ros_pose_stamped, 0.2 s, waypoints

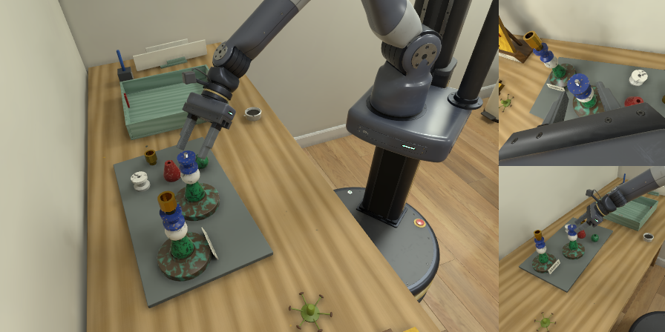R 591 -284 172, 77 4 -64, 5 -100 0, 55. Base. Camera 982 221 663, -57 -49 -66, -61 79 -6
pose: {position: {x: 0.5906, y: -0.2838, z: 0.1716}, orientation: {x: -0.906, y: -0.022, z: -0.423, w: 0.012}}
gripper: {position: 0.0547}
base: {forward: 0.0000, left: 0.0000, turn_left: 0.000}

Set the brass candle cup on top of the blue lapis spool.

pose: {position: {x: 0.5640, y: -0.3074, z: 0.1880}, orientation: {x: -0.904, y: -0.016, z: -0.427, w: 0.009}}
base: {forward: 0.0000, left: 0.0001, turn_left: 0.000}
